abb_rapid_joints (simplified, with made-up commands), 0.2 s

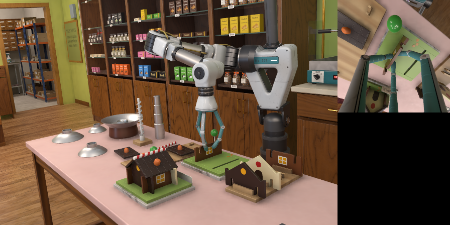R joints 117 34 -115 126 97 -70 11, 494 -66 67, 2 0 -100, 24 97 0, 19, tips 0 -7 198, 18 10 199, -17 9 199. Torso joints 276. Base. Camera 1569 654 502, -75 -63 -22, -63 77 -8
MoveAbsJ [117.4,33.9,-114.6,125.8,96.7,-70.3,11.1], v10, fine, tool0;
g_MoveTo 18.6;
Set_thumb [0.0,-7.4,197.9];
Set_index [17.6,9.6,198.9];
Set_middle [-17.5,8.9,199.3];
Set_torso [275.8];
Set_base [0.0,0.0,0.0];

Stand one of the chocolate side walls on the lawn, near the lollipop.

g_MoveTo 16.8;
Set_thumb [0.0,-5.4,196.9];
Set_index [17.6,9.6,199.9];
Set_middle [-17.4,9.9,199.3];
Set_base [0.1,0.0,0.0];
